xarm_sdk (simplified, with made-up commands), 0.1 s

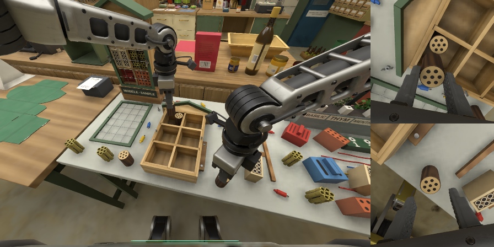R 246 -120 105, -8 -9 -99, 71 -70 0, 49. L 500 59 138, 0 0 -100, -100 -5 0, 35. Base. Head 0 49. Camera 119 0 443, 66 0 -75, 0 -100 0
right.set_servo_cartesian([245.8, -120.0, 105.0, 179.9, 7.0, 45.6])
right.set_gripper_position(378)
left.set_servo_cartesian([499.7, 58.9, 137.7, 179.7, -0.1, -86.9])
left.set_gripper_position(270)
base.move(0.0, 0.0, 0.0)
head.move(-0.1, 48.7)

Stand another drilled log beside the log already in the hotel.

right.set_servo_cartesian([254.7, -116.0, 105.0, 179.9, 7.0, 46.6])
left.set_servo_cartesian([505.6, 66.9, 138.6, 180.2, -0.2, -85.9])
left.set_gripper_position(209)
base.move(-7.3, -0.1, -1.6)
head.move(-0.1, 48.6)
